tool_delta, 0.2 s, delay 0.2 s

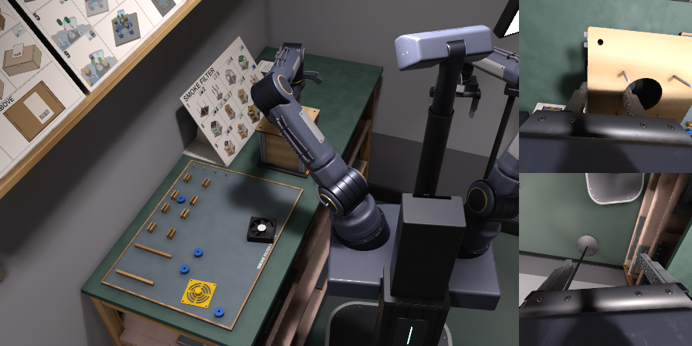R 510 1072 1321, 0 100 0, -99 0 15, 110. L 41 1172 1498, 0 100 0, -40 0 -92, 54. Base. Camera 1345, -5 70 71, 100 7 0

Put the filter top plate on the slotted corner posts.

R500500500 L499490502500500500490 B500500500
